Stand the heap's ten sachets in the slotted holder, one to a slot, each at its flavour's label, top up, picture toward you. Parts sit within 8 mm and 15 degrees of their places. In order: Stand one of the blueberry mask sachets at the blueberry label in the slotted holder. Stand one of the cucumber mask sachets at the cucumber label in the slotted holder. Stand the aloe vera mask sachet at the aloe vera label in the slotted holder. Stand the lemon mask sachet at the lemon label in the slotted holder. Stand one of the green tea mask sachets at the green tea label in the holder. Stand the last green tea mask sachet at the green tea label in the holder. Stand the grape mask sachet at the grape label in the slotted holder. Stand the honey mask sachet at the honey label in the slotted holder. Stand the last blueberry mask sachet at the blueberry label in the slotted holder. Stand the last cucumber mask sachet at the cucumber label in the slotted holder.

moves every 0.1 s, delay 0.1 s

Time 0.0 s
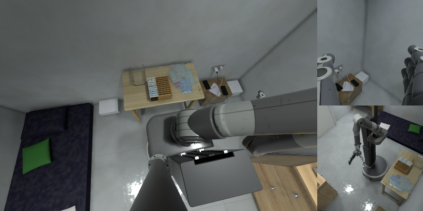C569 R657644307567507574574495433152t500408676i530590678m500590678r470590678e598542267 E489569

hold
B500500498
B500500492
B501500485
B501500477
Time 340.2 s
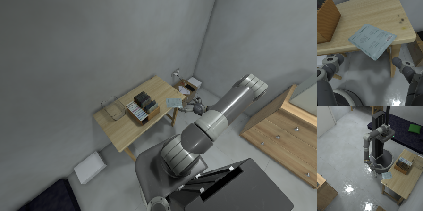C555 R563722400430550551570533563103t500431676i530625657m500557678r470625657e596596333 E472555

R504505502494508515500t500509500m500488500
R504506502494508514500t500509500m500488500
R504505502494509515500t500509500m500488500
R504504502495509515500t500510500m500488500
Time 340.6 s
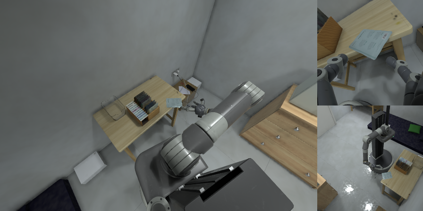C555 R565724401427539555567554550080t500440676i530625657m500543678r470625657e599605333 E472555

R504505502495509514500t500510500m500488500
R504505502494508514500t500510500m500488500
R503505502494508515500t500511500m500495500
R502506501495509515500t500512500m500495500
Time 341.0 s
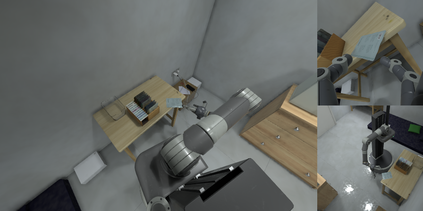C555 R566726402426528561558573536056t500451676i530625657m500530678r470625657e601614331 E472555

R501506500495509515500t500512500m500497500
R500507500494508515500t500513499
R499508500494508514500t500513499
R499508500494509514500t500502499i500499501m500496499r500499501
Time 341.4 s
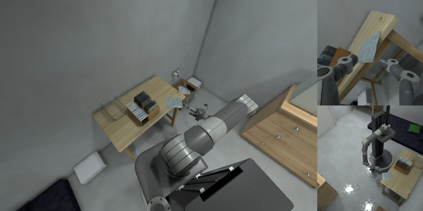C555 R567729403429518568543587522039t500464676i530625657m500526678r470625657e602623329 E472555

R498508499494509515500t500500499i500497502r500497502
R498508499494508515500t500501500i500500499m500499500r500500499
R498508500494508514500t500503500i500499500m500499500r500499500
R497507502495508513500i500497502r500497502
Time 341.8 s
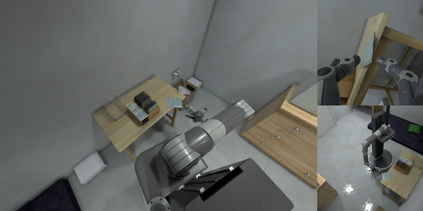C555 R566732403435510576524597509033t500467675i530622659m500524678r470623658e603630328 E472555

R495506504495507512500i500497503r500497503
R492504507496506509500t500499500i500502499m500501500r500502499
R488502512498504506500t500501500i500501500m500499500r500501500
R486501515498503504500t500503500i500503497m500502500r500503497
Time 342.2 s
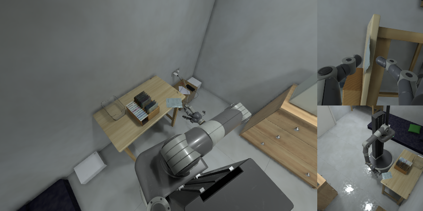C555 R564734406442505581509600500031t500469675i530622659m500524678r470623659e601635329 E472555

R485500517498502503500t500501500i500499500m500499500r500499500
R485500518499502503500t500501500i500498501r500498502
R485500518499502503500t500502500i500502498m500502500r500502498
R488500513499501502500
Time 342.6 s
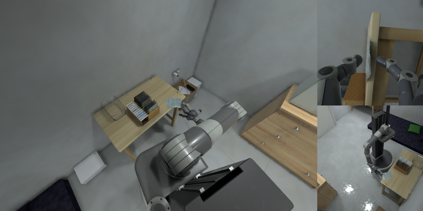C555 R557735413444503583503600498029t500471675i530622659m500523678r470623658e598636333 E472555

R494500506
hold
Rr500503497
Rt500504500m500496500r500505495
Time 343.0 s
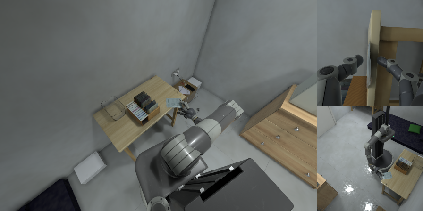C555 R555734416445503583502600497030t500473675i530624657m500526678r470619662e597636334 E472555

Rr500505495
hold
Rt500504500m500496500
Rt500504500m500496500
Rm500496500
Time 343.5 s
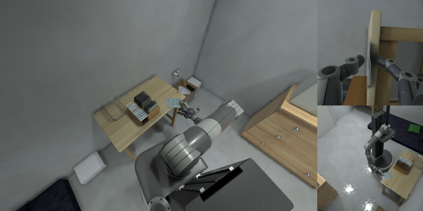C555 R555734416445503583502600497021t500477675i530624657m500521678r470619662e597636334 E472555

Rt500504500m500496500
Rt500504500m500496500
Rm500496500
Rt500504500m500496500
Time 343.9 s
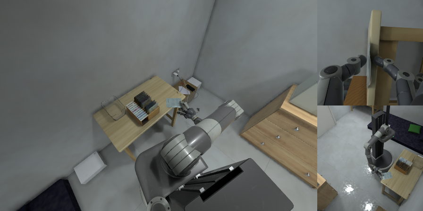C555 R555734416445503583502600497012t500481675i530624657m500516678r470619662e597636334 E472555

Rm500496500
Rt500504500m500496500
Rm500496500
Rt500504500m500496500
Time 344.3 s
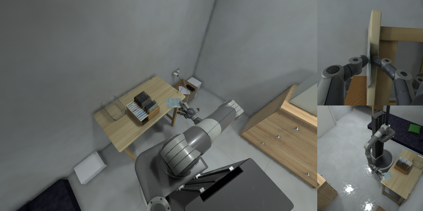C555 R555734416445503583502600497004t500485675i530624657m500512678r470619662e597636334 E472555

Rm500496500
Rt500504500m500495500
hold
Rt500505500m500493499
Rt500502499m500495498
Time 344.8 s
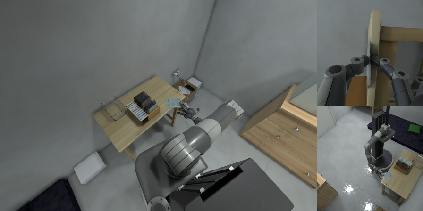C555 R555734416445503583502600497000t500487676i530624657m500511680r470619662e597636334 E472555

Rt500503499i500498502m500493497r500503497
Rt500504499i500497503m500492497r500502498
Ri500496504r500502499
Ri500495504
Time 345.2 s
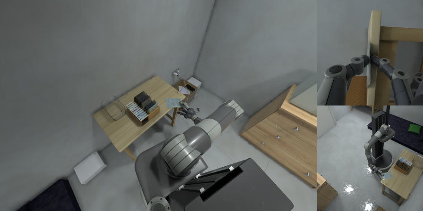C555 R555734416445503583502600497001t500487677i530622659m500511680r470617663e597636334 E472555

Ri500494505r500502498
Rt500504498
Rr500498502
Ri500498501r500496503
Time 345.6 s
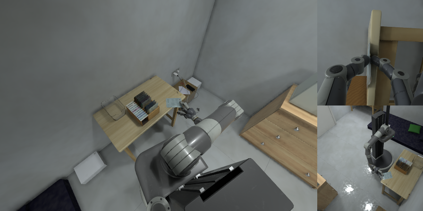C555 R555734416445503583502600497000t500487677i530616664m500511680r470619662e597636334 E472555

R500499500499500500500r500497502
R500494500498500498500r500500499
R500488500496500496500i500501499r500500499
R500482500493500495500
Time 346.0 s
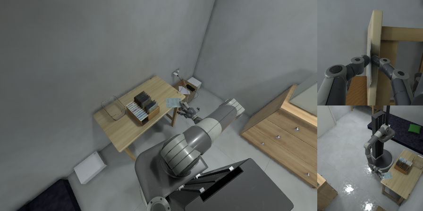C555 R555732416445508583505600494000t500487676i530615664m500511680r470617663e597631335 E472555

R499478500491499494500i500502499m500492497
R499473501488498492500t500503499r500501500
R498470502486497491500
R497470502485495491500
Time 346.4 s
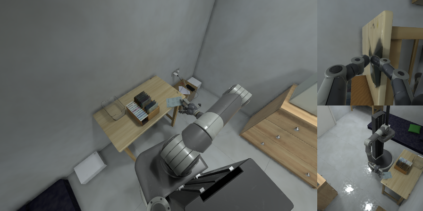C555 R554721416445528579517596477001t500487676i530617663m500511680r470617663e592605341 E472555

R495472502485495491500
R494471503485495490500
R493470504485494489500
R491471504486494488500
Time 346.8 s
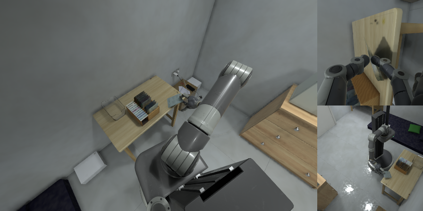C555 R552709416446553565533585459001t500487676i530617663m500511680r470617663e575578345 E472555

R490471504487495487500
R488471503489496486500
R487470504490497485500
R486470504491497484500
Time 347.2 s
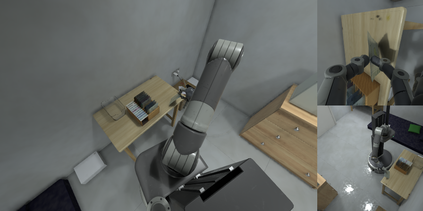C555 R547697417456573552551568448001t500487676i530617663m500511680r470617663e554558343 E472555

R486471504493497482500
R485472504495498482500
R484471504496500482500r500501499
R483472504497501481500
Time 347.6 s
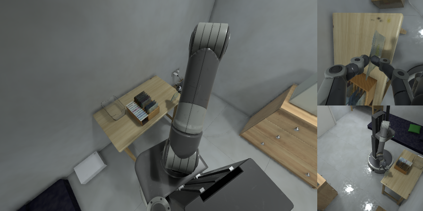C555 R542684418476586545568548444001t500487676i530617663m500511680r470617663e533544335 E472555

R483473503499501481500e459480478
R486478503500501485500e466486482
R489483503501501488500
R490487503501501489500
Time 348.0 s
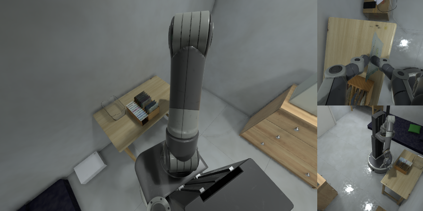C555 R536674419497589545576531443000t500487676i530617663m500511680r470618662e518538327 E472555

R489487503501501490500
R488486502501501490500
R489487502502502490500
R488488502502502491500e462504489
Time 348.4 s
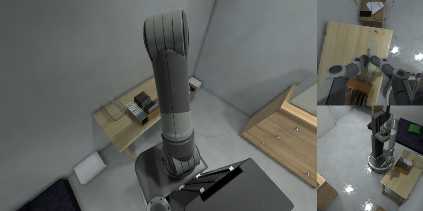C555 R532668420511588547579522442000t500487677i530617663m500510680r470618662e502537322 E472555

R488489502502502491500e461506488
R487488502503502491500e456508487
R485488502504503491500e454511486
R485488502504503491500e453515485
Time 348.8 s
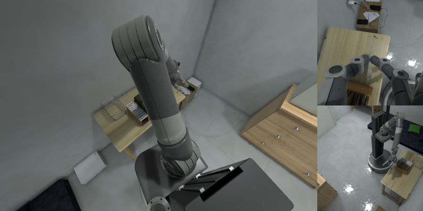C555 R526662421523583550579514440000t500487677i530617663m500510680r470618662e485540316 E472555

R483488502504503490500e448520483
R479487502505503490500e443526479
R476486503507504490500e441533476
R475486503507504489500e442540474
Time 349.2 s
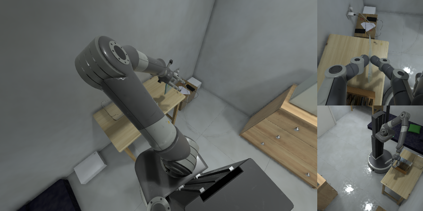C555 R518656422536575555578509438000t500487677i530617663m500510680r470618662e462550307 E472555

R474487503507505490500
R476488503507504491500
R480491502506503493500
R488496501504502496500
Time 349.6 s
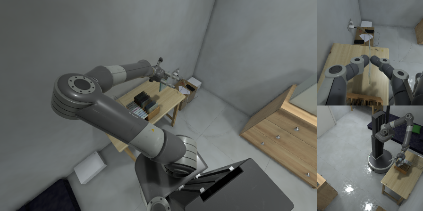C555 R508650423548564560575506434000t500487677i530617663m500510680r470618662e443567296 E472555

R496499501
hold
R501500500
hold
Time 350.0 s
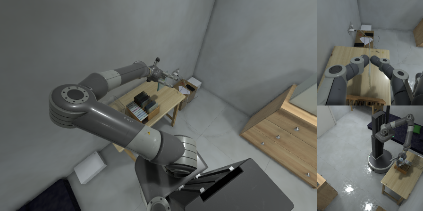C555 R506650423550562560574506433000t500487677i530617663m500510680r470618662e440570295 E472555

hold
hold
hold
hold
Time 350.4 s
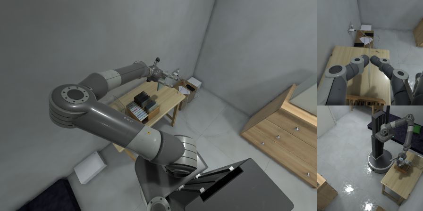C555 R507650423550562560574505433000t500487677i530617663m500510680r470618662e441570295 E472555

hold
R500500500
hold
hold
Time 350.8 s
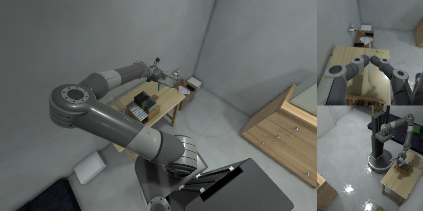C555 R507650423550562560574505433000t500487677i530617663m500510680r470618662e441570295 E472555

hold
hold
hold
hold
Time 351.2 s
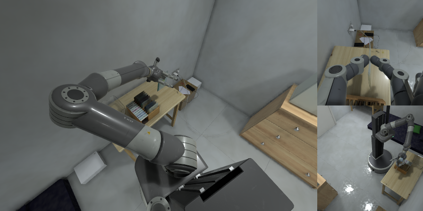C555 R506650423550562560574505433000t500487677i530617663m500510680r470618662e441570295 E472555

hold
hold
hold
hold
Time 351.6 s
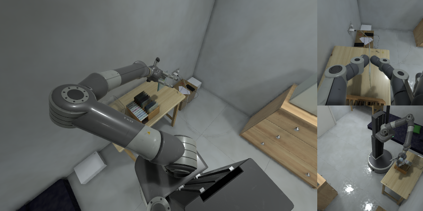C555 R506650423550562560574505433000t500487677i530617663m500510680r470618662e441570295 E472555

hold
hold
hold
hold
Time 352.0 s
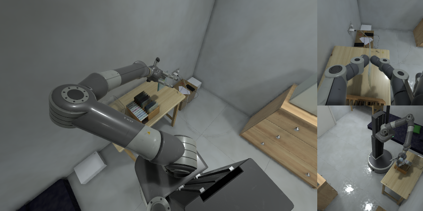C555 R506650423550562560574505433000t500487677i530617663m500510680r470618662e441570295 E472555

hold
hold
R496500496500501500500
R492500491500502500500
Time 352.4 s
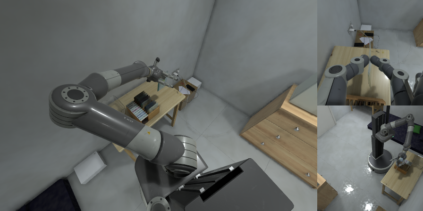C555 R506650422550563560574506433000t500487677i530617663m500510680r470618662e440571294 E472555

R488500487500502499500
R484500484
R480500480500502500500
R478500477
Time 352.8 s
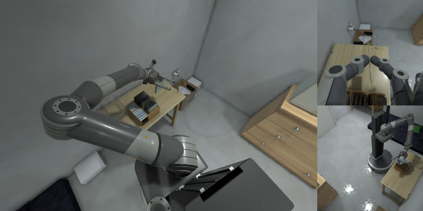C555 R499650415552562559572505431000t500487677i530617663m500510680r470618662e436576285 E472555

R475500474500502500500
R473500473500503500500
R473501472e495512467
R474501473499502500500
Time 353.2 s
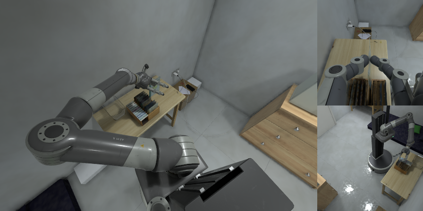C555 R488650403553562558570506429000t500487677i530617663m500510680r470618662e433582269 E472555

R478504477499502500500
R481507481500502499500
R484511486500502499500
R488514489
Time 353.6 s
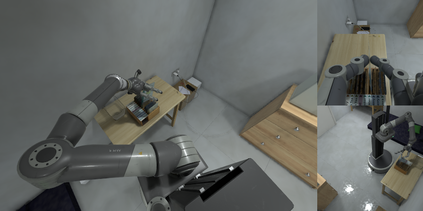C555 R479653394555562556568505427000t500487677i530617663m500510680r470618662e431588260 E472555

R493517493499501501500
R496519497
R497520500
R498520501
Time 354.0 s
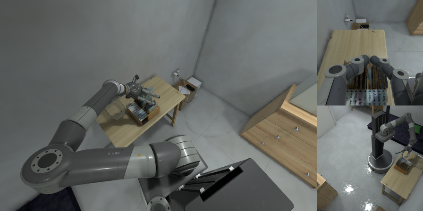C555 R477662392555562555567505426000t500487677i530617663m500510680r470618662e430593259 E472555

R499516501
R500514501
R500511501
R500509500
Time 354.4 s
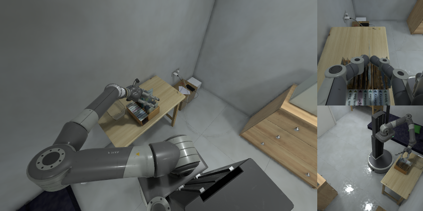C555 R476668393555562555568505426000t500487677i530617663m500510680r470618662e429597260 E472555

R500508500
R500508500
R500509501
R501509501
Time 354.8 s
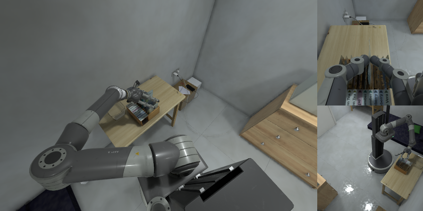C555 R476672393555562555568505427000t500487677i530617663m500510680r470618662e428599261 E472555

R504506503
R505504505
R506503506
R506502506
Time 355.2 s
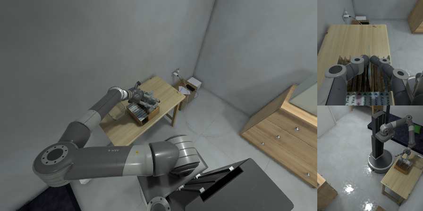C555 R478674395555563555568505426000t500487677i530617663m500510680r470618662e427600263 E472555

R505503504
R502504502
R501506500
R499509498e499504499
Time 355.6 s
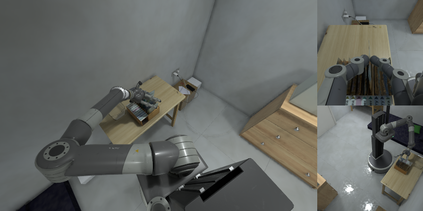C555 R479676396555563555568505427000t500487677i530617663m500510680r470618662e427601265 E472555

R497511496e499505497
R494512493e499508493
R493514491e499511491
R493515491e499511491
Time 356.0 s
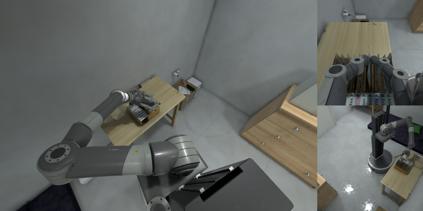C555 R477682393555562555568505427000t500487677i530617663m500510680r470618662e427605263 E472555

R494517494e499512495
R496518497e499511499
R498512498e499506499
hold
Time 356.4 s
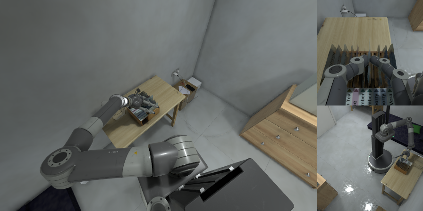C555 R475689391555562555568505426000t500487677i530617663m500509680r470618662e426609261 E472555

hold
hold
hold
Ri500501499
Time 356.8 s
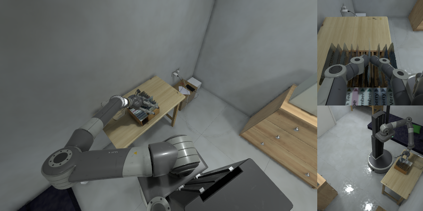C555 R475689391555563555568505427000t500487677i530617663m500509680r470618662e426610261 E472555

Rt500501499i500502498m500498498r500501499
Rt500497499i500505496m500504498r500504497
Rt500494499i500507494m500508498r500506495
Rt500493499m500508499r500506495
Rt500495500
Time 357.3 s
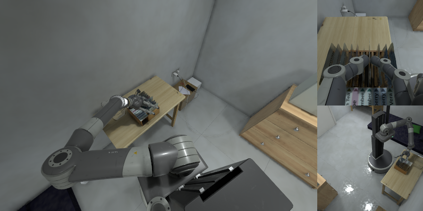C555 R475689391555563555568505427006t500484676i530622659m500513678r470622659e426610261 E472555

hold
hold
R500499500
R500491500
